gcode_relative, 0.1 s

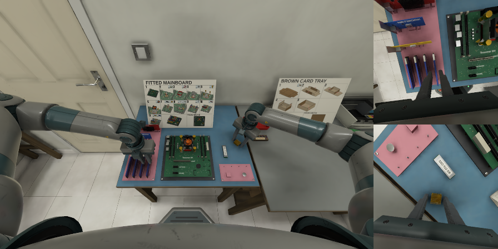R 546 -307 17, 0 0 -100, 78 63 0, 50. L 403 199 77, 0 0 -100, 1 -100 0, 22. Base. Head 0 52. Camera 131 -1 722, 61 0 -79, 0 -100 0

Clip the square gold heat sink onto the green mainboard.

T1 G91 G1 X0.0 Y-0.4 Z0.0 A0.0 B0.0 C0.0 S9.9
